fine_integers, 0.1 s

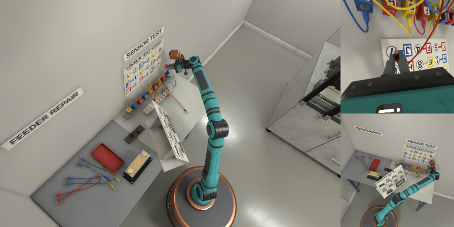R 891 -421 199, 76 46 -46, -55 83 -8, 13. Camera 302 538 1339, 22 -48 -85, -77 -62 15
89114,-42098,19855,-6364,19608,2836,1297

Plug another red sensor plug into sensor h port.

90100,-42236,15078,-6108,19947,3450,0
